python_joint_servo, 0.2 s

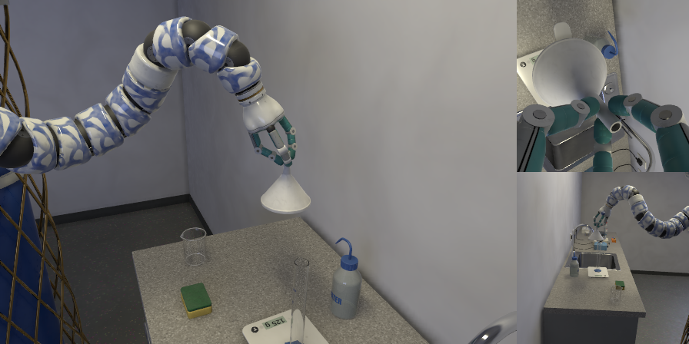R joints -19 15 -29 28 -62 -40 -1, 725 185 441, 41 23 -88, 90 1 43, 12, tips 0 -12 146, 12 8 146, -14 8 147. Torso joints 865. Camera 976 -593 758, -34 85 -40, 93 38 1
arm.servo_j([-0.340, 0.263, -0.514, 0.485, -1.084, -0.690, -0.017])
arm.gripper.move(0.012)
arm.move_thumb(0.000, -0.012, 0.146)
arm.move_index(0.012, 0.008, 0.146)
arm.move_middle(-0.014, 0.008, 0.147)
torso.move(0.865)

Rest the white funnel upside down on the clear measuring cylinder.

arm.servo_j([-0.210, 0.262, -0.525, 0.477, -1.067, -0.688, -0.041])
arm.gripper.move(0.000)
arm.move_thumb(-0.001, -0.007, 0.144)
arm.move_index(0.002, 0.005, 0.142)
arm.move_middle(0.001, 0.002, 0.139)
torso.move(0.863)
